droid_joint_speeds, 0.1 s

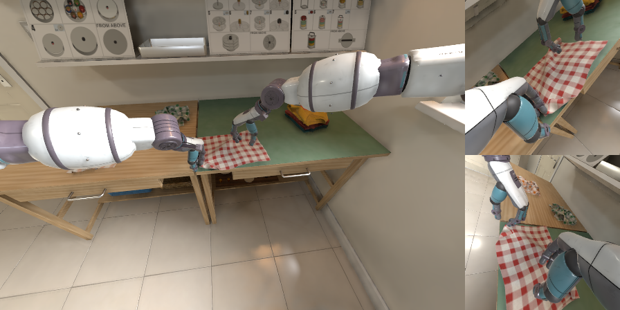R joints -44 134 60 100 97 -38 0, 766 -148 858, -7 -7 -100, 63 77 -10, 47, tips 21 24 153, 30 92 155, 6 92 154. L joints 121 44 -106 115 56 -58 61, 694 73 811, -12 4 -99, -93 36 13, 26, tips 21 -35 153, 30 -81 155, 6 -81 154. Torso joints 372. Base. Head -9 46. Camera 236 -12 1323, 69 -10 -72, -15 -99 0

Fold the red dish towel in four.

[-0.02, 0.01, 0.01, -0.02, 0.02, 0.00, -0.02, 0.60, 0.000, 0.000, 0.000, 0.000, 0.000, 0.000, 0.000, 0.000, 0.000, 0.07, 0.06, 0.03, 0.00, 0.13, 0.16, -0.43, 0.73, 0.000, 0.022, 0.000, 0.000, -0.021, 0.000, 0.000, -0.022, 0.000, 0.000, 0.000, 0.000, 0.00, 0.00, 0.00]
